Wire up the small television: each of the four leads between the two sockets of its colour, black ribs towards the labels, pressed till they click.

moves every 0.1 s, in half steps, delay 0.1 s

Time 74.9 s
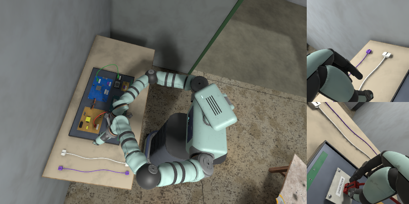C563 R489775323487599495461491408000t509530603i517549605m506538552e546734405 L474748305469593521555500583014t513480604i513442605m505464562e531678255

hold
hold
hold
hold
R502514502496492501500t506519493i500482492
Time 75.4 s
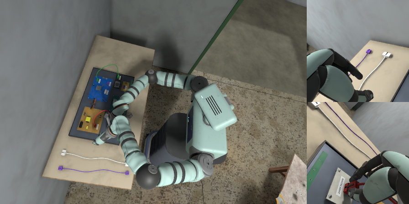C563 R489775323487599495461491408000t509530603i517549605m506537552e546735405 L474748305469593521555500583014t513480604i513442605m505464562e531678255

R502516502494486499500t506520492i500481491
R500516500504492497500i502480491
R498510498514502500500t506521492
R500510498508516499500
R500510500496526499500
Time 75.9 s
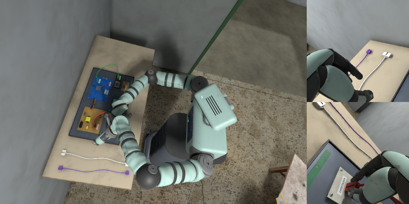C563 R489775323487599498464493407001t509530603i515549605m506537552e546734404 L474748305469593521555500584014t513480604i513442605m505464562e531678255

R500512500488530500500
R500512502490528502500
R500512500504520499500e504520489
R498512498514510496500e495506479
R498512498506496497500
